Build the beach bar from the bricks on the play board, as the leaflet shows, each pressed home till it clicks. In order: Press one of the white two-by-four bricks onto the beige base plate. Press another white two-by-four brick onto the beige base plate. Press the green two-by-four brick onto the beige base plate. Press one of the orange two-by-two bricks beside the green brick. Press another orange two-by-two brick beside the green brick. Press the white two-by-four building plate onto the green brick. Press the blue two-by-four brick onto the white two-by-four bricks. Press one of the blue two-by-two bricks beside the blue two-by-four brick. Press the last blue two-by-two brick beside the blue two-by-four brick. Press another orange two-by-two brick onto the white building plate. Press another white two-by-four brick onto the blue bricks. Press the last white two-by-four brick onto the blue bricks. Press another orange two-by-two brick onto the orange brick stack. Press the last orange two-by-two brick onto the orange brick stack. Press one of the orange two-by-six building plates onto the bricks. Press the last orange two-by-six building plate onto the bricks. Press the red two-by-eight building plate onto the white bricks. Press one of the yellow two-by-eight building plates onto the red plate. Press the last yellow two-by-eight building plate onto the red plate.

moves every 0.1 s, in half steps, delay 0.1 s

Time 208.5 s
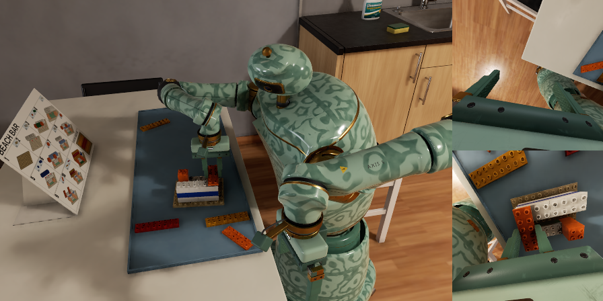C535 R484680478500600499400500498031e449637541 L528653364500600500471500596110e599590381

R502510501
R503514499
R503518499
R503524499
R502524501
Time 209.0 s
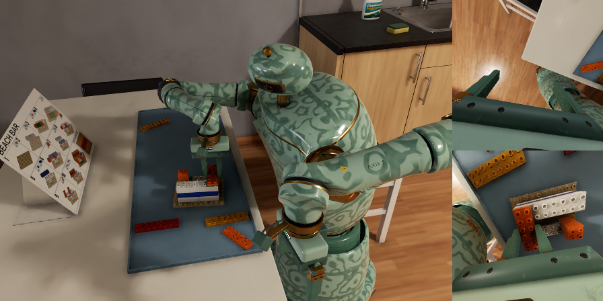C535 R483681478499600499400499498031e449637542 L528653364500600500471500596110e599590381

R502524501
R500500500500500500500
hold
hold
hold
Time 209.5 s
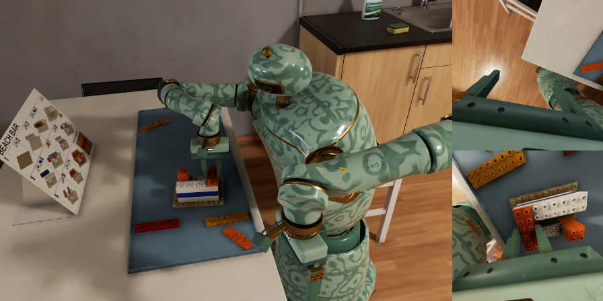C535 R483681478499600499400499498031e449637542 L528653364500600500471500596110e599590381

hold
hold
R503500499500500500514
hold
hold
hold
